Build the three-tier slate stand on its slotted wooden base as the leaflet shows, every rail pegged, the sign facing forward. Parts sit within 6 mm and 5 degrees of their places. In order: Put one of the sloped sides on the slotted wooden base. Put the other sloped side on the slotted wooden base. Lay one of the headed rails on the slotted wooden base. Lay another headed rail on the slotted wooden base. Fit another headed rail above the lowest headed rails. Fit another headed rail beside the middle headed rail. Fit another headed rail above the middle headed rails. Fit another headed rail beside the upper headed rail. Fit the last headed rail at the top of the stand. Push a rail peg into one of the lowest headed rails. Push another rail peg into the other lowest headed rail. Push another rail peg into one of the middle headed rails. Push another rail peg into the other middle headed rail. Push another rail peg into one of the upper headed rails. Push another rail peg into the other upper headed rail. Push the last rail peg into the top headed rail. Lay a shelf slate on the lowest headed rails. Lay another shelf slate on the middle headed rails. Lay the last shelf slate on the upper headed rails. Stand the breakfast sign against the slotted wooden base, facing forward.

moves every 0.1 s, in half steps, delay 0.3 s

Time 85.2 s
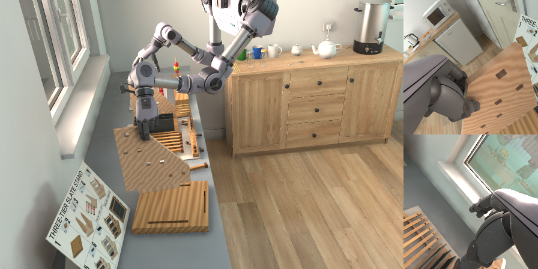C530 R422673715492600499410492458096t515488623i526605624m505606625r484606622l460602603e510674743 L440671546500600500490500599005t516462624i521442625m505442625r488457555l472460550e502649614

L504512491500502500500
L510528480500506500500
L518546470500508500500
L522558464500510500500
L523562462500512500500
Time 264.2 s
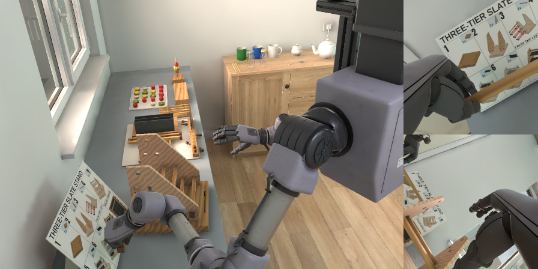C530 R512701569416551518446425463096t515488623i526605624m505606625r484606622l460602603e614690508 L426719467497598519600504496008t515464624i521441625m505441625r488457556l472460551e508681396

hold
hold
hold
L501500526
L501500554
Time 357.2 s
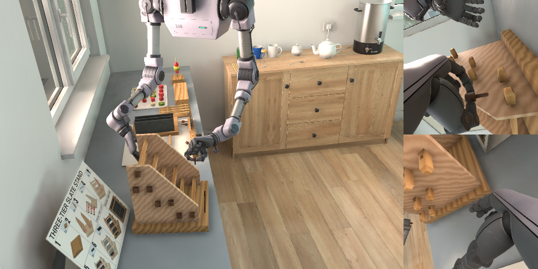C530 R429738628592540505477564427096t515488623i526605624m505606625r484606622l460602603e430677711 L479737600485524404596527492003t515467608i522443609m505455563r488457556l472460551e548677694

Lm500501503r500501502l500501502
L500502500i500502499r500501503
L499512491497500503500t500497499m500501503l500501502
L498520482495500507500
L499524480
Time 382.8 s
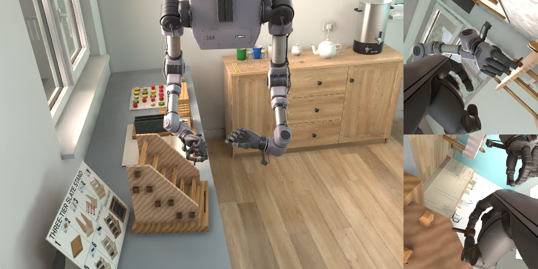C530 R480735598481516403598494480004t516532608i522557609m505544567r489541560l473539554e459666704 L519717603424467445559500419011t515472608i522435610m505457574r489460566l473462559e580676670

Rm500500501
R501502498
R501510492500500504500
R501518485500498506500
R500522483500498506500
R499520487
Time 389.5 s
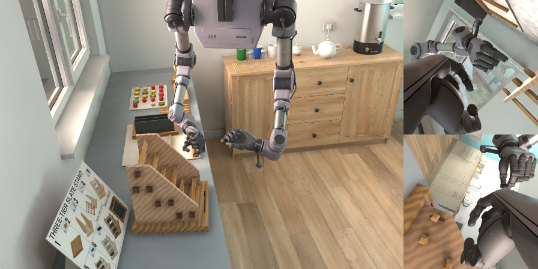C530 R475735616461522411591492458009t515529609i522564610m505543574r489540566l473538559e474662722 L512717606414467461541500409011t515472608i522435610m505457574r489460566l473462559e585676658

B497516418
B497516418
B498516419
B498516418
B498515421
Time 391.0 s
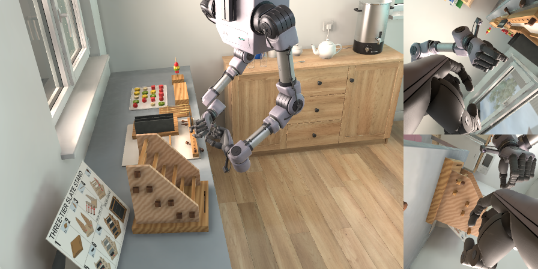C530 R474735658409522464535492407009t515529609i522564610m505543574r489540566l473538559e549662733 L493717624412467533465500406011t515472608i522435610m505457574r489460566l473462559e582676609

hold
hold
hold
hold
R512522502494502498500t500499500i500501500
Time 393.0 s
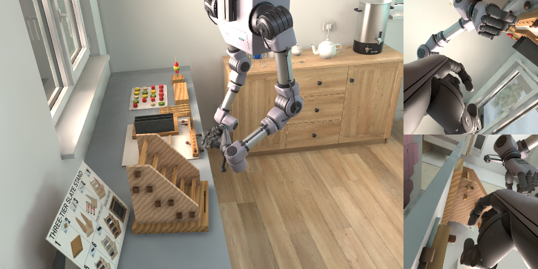C530 R486756664407524473521473406011t515528609i522564610m505543574r489540566l473538559e540672720 L493717627414467539459500409011t515472608i522435610m505457574r489460566l473462559e580676606

R475514493
R489508496
hold
hold
Rt502500500
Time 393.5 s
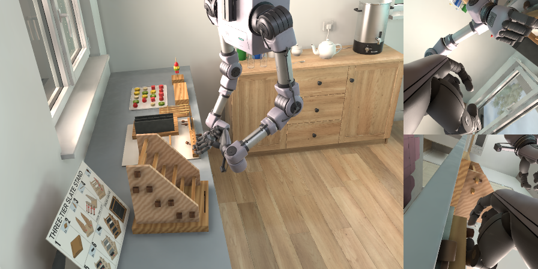C530 R474761660407525473520473406011t515528609i522564610m505543574r489540566l473538559e528676715 L492717627414467538459500409011t515472608i522435610m505457574r489460566l473462559e581676606

R502498501
R513494505
R527488508t502500500
R543480512
R546474513
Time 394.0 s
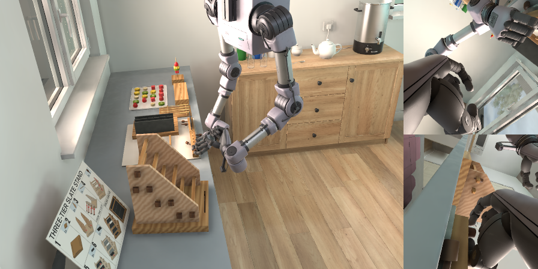C530 R474761660407525473520473406010t515528608i522564610m505543574r489540566l473538559e528676715 L492717627414467539459500409011t515472608i522435610m505457574r489460566l473462559e580676606

R540478513t499500500
R531484510
R514490503
R504496500
hold
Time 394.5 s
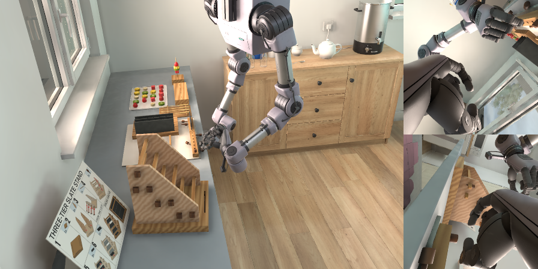C530 R483757663407526473520473406011t516528608i522564610m505543574r489540566l473538559e539672720 L493717627414467539459500409011t515472608i522435610m505457574r489460566l473462559e580676606

hold
R484512498
R466524493503500499500
R457526490
R463522490
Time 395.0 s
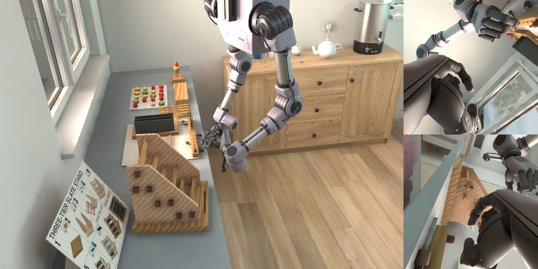C530 R485755663407525473520473406011t515528608i522564610m505543574r489540566l473538559e542671721 L492717627414467539459500409011t515472608i522435610m505457574r489460566l473462559e580676606

R472518494
R479512494
R491506496
hold
hold
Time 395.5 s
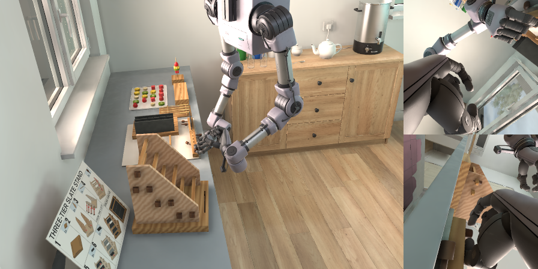C530 R476761661407526473520474406010t515528608i522565610m505543574r489540566l473538559e530675716 L492717626414467538459500409011t515472608i522435610m505457574r489460566l473462559e581676606

Rt502499500
Rt502501500i500498500
Rt502505500i500495500 L504496506495492496500
R499500502 L510492512490484492500
Ri499495500 L516490519487480489500
R500502500t501502500i499495500 L515490516487478489500
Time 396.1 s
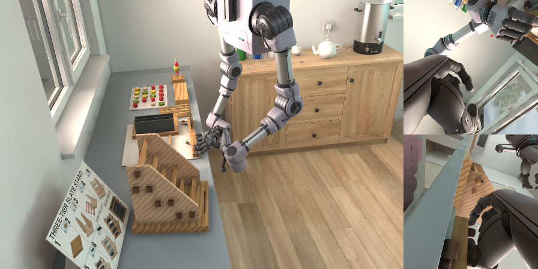C530 R475762661407526473520474406010t514529608i522564610m505543574r489540566l473538559e529676716 L492717627414467538460500409011t515472608i522435610m505457574r489460566l473462559e580676606

Rt501499500i500497500 L512490513487480489500
Rt502500499i500498498m500500499 L510492512490484492500
Rt502503498i500497497m500500497r500500497l500500497 L506496507493490495500
Rt502504498
Rt502505498i499496498m500500497r500500497 L500500500
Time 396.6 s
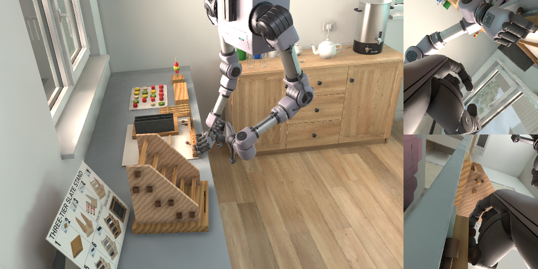C530 R475762661407526473520474406003t514532608i522558610m505543574r489540566l473538559e528676716 L495715630406479526475493404011t515472608i522435610m505457574r489460566l473462559e594671617

Rt502505499m500500497r500500497l500500498
R502500501m500500497l500500498
Rt502504499m500500497r500500497l500500498
Rm500500497r500501497l500500498
R502498501m500500497l500501498
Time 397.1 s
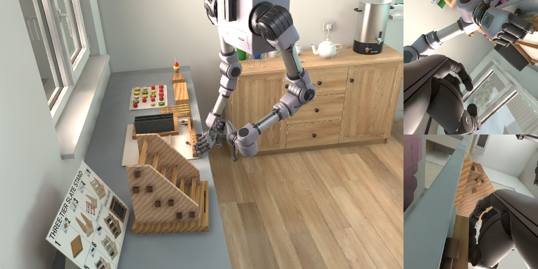C530 R475762661407526473520474406002t514533607i522557609m505543570r489540562l473538556e528676716 L496715631404481523479491403011t515472608i522435610m505457574r489460566l473462559e596669620

R500490500m500500497r500501497l500501498
R500480500i500496499m500500497r500501498l500501498
R500474500t501502500i500498500m500501499r500501499l500501499
R502470501m500501501r500500501l500501501
R502462501m500500503r500499503l500500502
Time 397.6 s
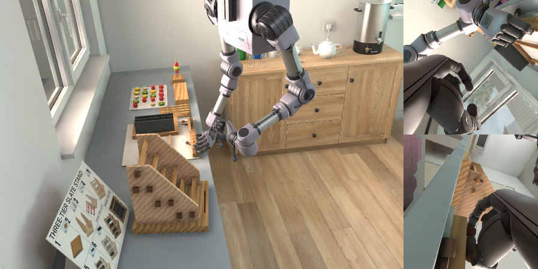C530 R475761661407526473520474406002t515533608i522557609m505543565r488542557l473539553e530676716 L496715631404481523479491403011t515472608i522435610m505457574r489460566l473462559e596669620

R507452498499498502500t501502499
R534440500500486504500
R561432504500476506500
R579432507501468509500
R578436504501468509500
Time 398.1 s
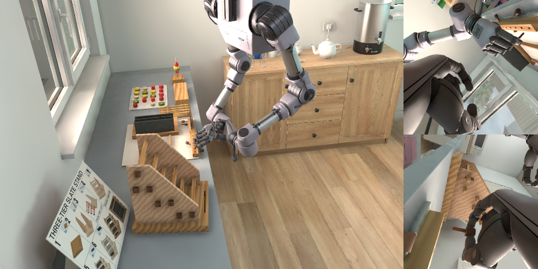C530 R476752661407526473521474406003t515533608i522558610m505544566r488541559l473539554e541671723 L496715631404481523479491403011t515472608i522435610m505457574r489460566l473462559e596669620

R561450502499474508500t501503499i500496498
R544464502500480506500t501504499m500500499r500500499
R522480500t501504498r500501498l500500499
R508494501t501503499i500497499m500501499r500501499
Rt501502499i500498499
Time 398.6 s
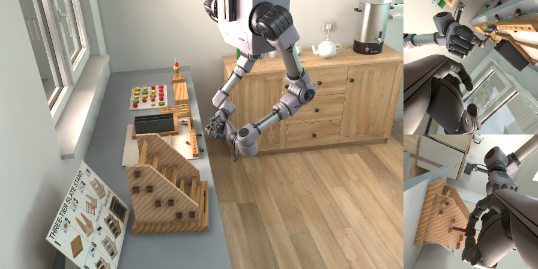C530 R495735661416520450546477414003t515533608i522557610m505544567r488541560l473539554e556660734 L496715631404481523479491403011t515472608i522435610m505457574r489460566l473462559e596669620

Rm500500501r500499502l500500501
Rt500502499 B500500501
Rm500499502 B502498506
B505496517
B509493530
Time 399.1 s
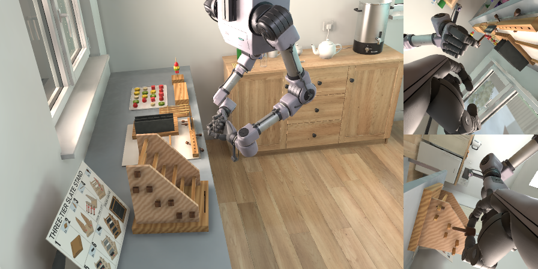C530 R497733661417519447549477416003t515533608i522558610m505544566r488541559l473539554e558658735 L496715631404481523479491403011t515472608i522435610m505457574r489460566l473462559e596669620

B513490543
B517487554
B520485562
R498500499 B522484569
B523483575
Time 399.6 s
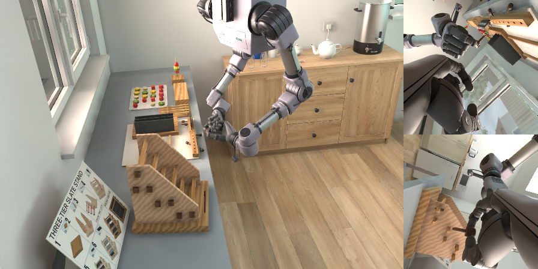C530 R491733657423519439557477421003t515533608i522557610m505543568r488541560l473539554e547658737 L493715627403481513489491401011t515472608i522435610m505457574r489460566l473462559e595669625

B524483578
B524483578
B524483577
B523483574
B522484568
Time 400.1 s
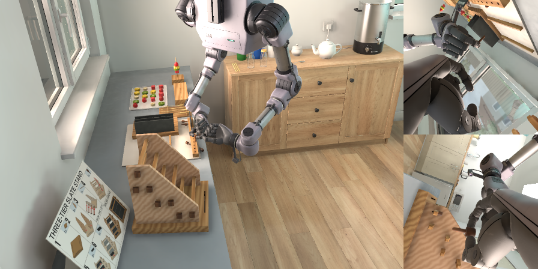C530 R478733644442519421576478439003t515533608i522557610m505543568r488541560l473539554e512658735 L488715615403481487515491402011t515472608i522435610m505457574r489460566l473462559e587669640

B519486559
B515489550
B511491539
B508494527
B504497513
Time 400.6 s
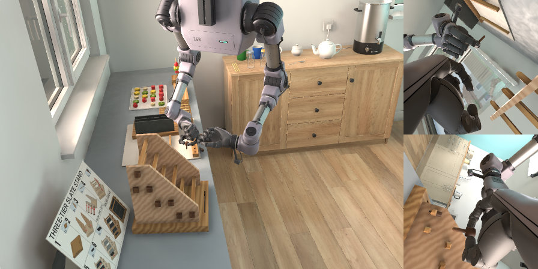C530 R468733628463519409589478460003t515533608i522557610m505543568r488541560l473539554e478658725 L485715603409481463539491408011t515472608i522435610m505457574r489460566l473462559e575669652

hold
hold
hold
hold
R499500497
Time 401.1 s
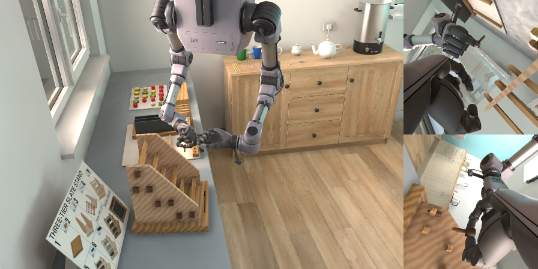C530 R467733624470519407591477466003t515533608i522557610m505543568r488541560l473539554e467658720 L486715600412481457545491411011t515472608i522435610m505457574r489460566l473462559e570669655

R499506485499494502500
R498512467499486504500
R495520445496480505500
R496524432496474505500
R496526426498472506500
R496526428498474506500i500497498
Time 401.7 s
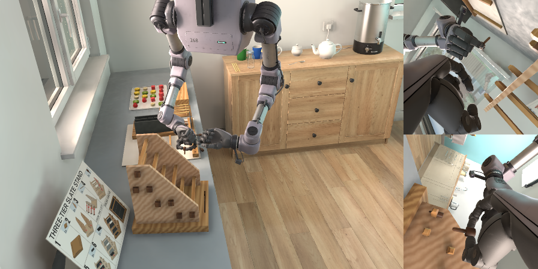C530 R467735619476518405594479472003t515533608i522557610m505543568r488541560l473539554e467660717 L486715600412481457545491411011t515472608i522435610m505457574r489460566l473462559e570669655

R494522442498478506500
R497514463499484504500t501503499i500496498m500501499r500501499
R498508482t501502499i500498499
hold
Rm500500501r500499501
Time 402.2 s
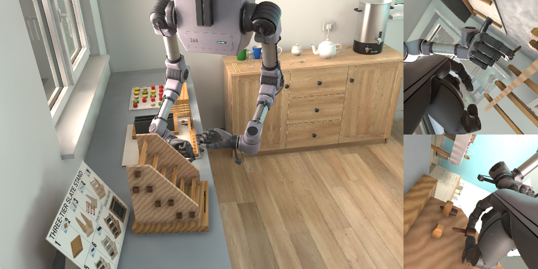C530 R467740603495514401598483492003t515532608i522557609m505543568r488541560l473539554e461671699 L486715600412481457545491411011t515472608i522435610m505457574r489460566l473462559e570669656

R500500500
R499500497
R501500485498500499500
R501500475496498500500
R500504472496498500500
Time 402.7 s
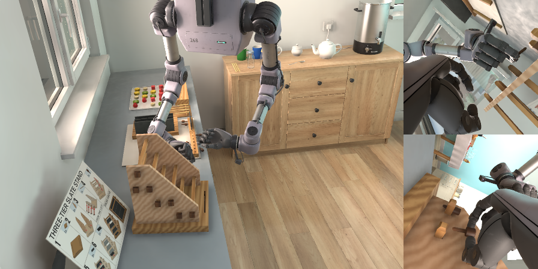C530 R467741601498514401599483496003t515532608i522557609m505544568r488541560l473539554e460673696 L486715600412481457545491411011t515472608i522435610m505457574r489460566l473462559e570669655

R498508478
R500510489
R500510496
hold
hold
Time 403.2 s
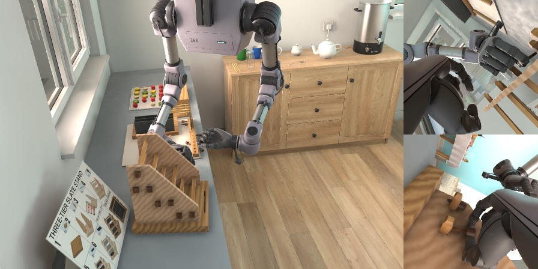C530 R467742595499511401599483497003t515532608i522557609m505544568r489541560l473539554e460674691 L486715600412481457545491411011t515472608i522435610m505457574r489460566l473462559e570669655

hold
R497512501497500501500
R495522502497500503500
R495524502
R499520504
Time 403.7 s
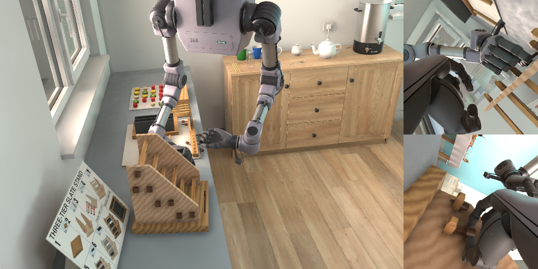C530 R467743595499512401599483497003t515532608i522557609m505544568r489541560l473539554e459675689 L486715600412481457545491411011t515472608i522435610m505457574r489460566l473462559e570669655

R499514504
hold
hold
hold
Rt500501500i500499500
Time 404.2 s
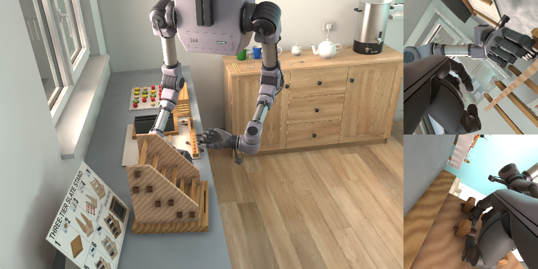C530 R466749595499510401599484497004t515532608i522557609m505544568r489541560l473539554e457676685 L486715600412481457545491411011t515472608i522435610m505457574r489460566l473462559e570669655

Rt500499500i500499500
Ri500501500
hold
Rt500499500i500502500
hold
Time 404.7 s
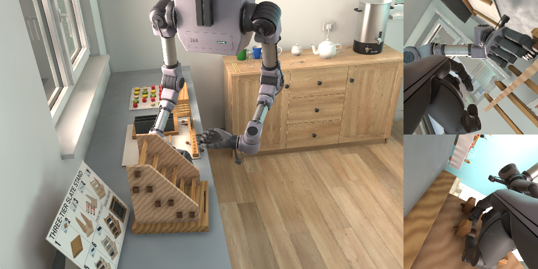C530 R466749596499510401599484497005t515531608i522558610m505544568r489541560l473539554e456676685 L486715600412481457545491411011t515472608i522435610m505457574r489460566l473462559e570669655

Rt500496500i500503500
Rt500498500i500504500m500500502r500500502l500499502
Rt501499500m500499504r500499504l500499503
Rm500499505r500499504l500499504
Rt501501500r500500503
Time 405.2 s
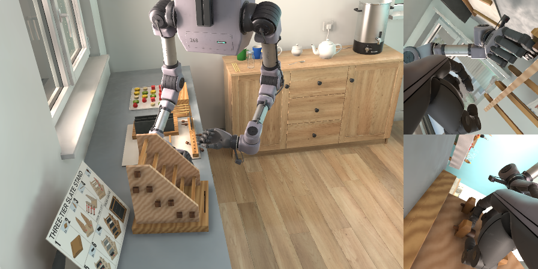C530 R466749596499510401599484497009t514529608i522561610m505544568r489541560l473539554e456676685 L486715600412481457545491411011t515472608i522435610m505457574r489460566l473462559e570669655

Rm500500502r500500502l500500502
hold
Rm500500501r500500501l500500501
R501500509
R501498526
R500498545
R501498560501500503500
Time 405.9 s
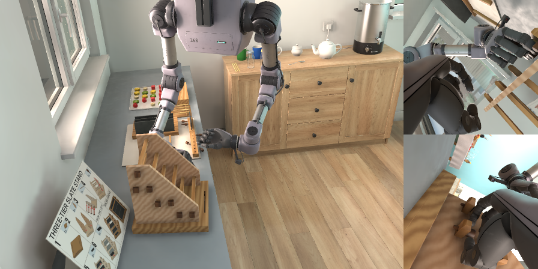C530 R466749596499510401599484497009t515529608i522563610m505543573r489540565l473538559e456676685 L486715600412481457545491411011t515472608i522435610m505457574r489460566l473462559e570669655

R495498564503494508500
R486500565509486516500
R479500560511480521500
R478502558514480525500
R479502556514480525500
